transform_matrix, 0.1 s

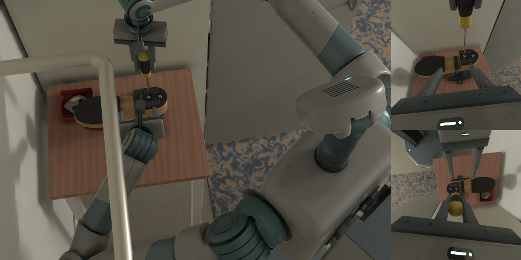R 613 40 353, -1 -1 -100, 74 67 -1, 31. L 576 111 218, 61 -41 -68, -56 -83 0, 84. Base. Camera -95 530 1586, 34 -33 -88, -68 -73 1
right matrix: -0.668 0.744 -0.006 0.613 0.744 0.668 -0.006 0.040 0.000 -0.008 -1.000 0.353; gripper: 0.031
left matrix: 0.559 -0.562 0.610 0.576 -0.381 -0.827 -0.413 0.111 0.737 -0.002 -0.676 0.218; gripper: 0.084
base: 0.000 0.000 0.000

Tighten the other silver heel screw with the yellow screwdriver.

right matrix: -0.976 0.217 0.007 0.612 0.217 0.976 -0.001 0.040 -0.007 0.001 -1.000 0.353; gripper: 0.000
left matrix: 0.559 -0.562 0.610 0.576 -0.381 -0.827 -0.413 0.112 0.736 -0.002 -0.676 0.218
